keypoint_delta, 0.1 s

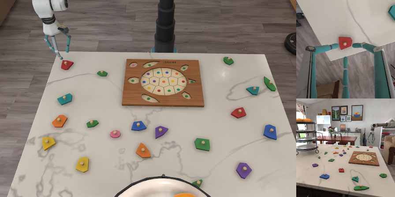R -460 920 987, 0 100 0, -78 0 -63, 50, tips 0 -31 199, 27 15 200, -27 16 199. Base. Camera 1013, 0 80 60, 100 0 0

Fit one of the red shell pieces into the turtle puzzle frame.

R501513502504499502498500496t500500500i500500500m499500500
